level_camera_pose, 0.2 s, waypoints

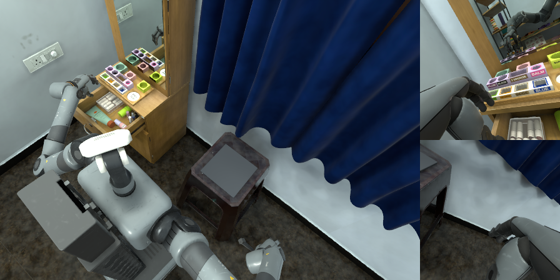R 365 1234 185, -1 100 0, 85 0 53, 96, tips 17 -13 122, 29 106 123, 6 107 125, -18 107 121. L -492 1166 958, 23 94 27, -14 31 -94, 54, tips 17 -11 124, 27 -82 125, 6 -82 125, -13 -40 66. Base. Camera 1365, 10 86 50, 99 -11 0
R591808296499600500585500553096t500500500i500500500m500500500r500500500 L377791489523594527486531406054t500500500i500500500m500500500r500500500 B500500500

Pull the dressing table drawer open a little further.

R591809296500600500584500554096 L370794484523593527471534410055r500500499 B501500500
